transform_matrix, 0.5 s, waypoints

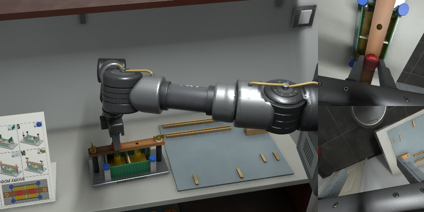R 381 -61 450, 0 0 -100, 0 100 0, 110. L 358 695 131, 0 0 -100, -97 -25 0, 31. Base. Camera -712 527 1066, 81 2 -59, 1 -100 -1
right matrix: -1.000 0.000 -0.001 0.381 0.000 1.000 0.000 -0.061 0.001 0.000 -1.000 0.450; gripper: 0.110
left matrix: 0.250 -0.968 -0.002 0.358 -0.968 -0.250 0.002 0.695 -0.002 0.001 -1.000 0.131; gripper: 0.031
base: 0.000 0.000 0.000

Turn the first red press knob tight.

right matrix: -1.000 0.000 -0.001 0.381 0.000 1.000 0.001 -0.062 0.001 0.001 -1.000 0.450
left matrix: 0.233 -0.973 -0.001 0.357 -0.973 -0.233 0.000 0.693 0.000 0.001 -1.000 0.131; gripper: 0.046
